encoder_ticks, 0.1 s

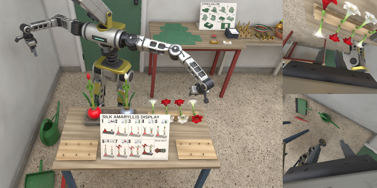R joints 111 122 -104 105 -99 97 11, 191 -584 270, 0 0 -100, -45 -89 0, 64. L joints 59 95 -91 41 108 -103 153, 92 693 246, -39 -35 -85, 54 -84 10, 32. Torso joints 467. Base. Camera 1238 784 1254, -68 -28 -68, -40 91 3
3310,3431,870,3239,918,3151,2169,64,2724,3131,1015,2514,3271,880,3792,32,467,0,0,2048

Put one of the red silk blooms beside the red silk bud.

3310,3432,870,3239,918,3151,2168,64,2683,3124,940,2578,3371,1043,3821,32,467,0,0,2048
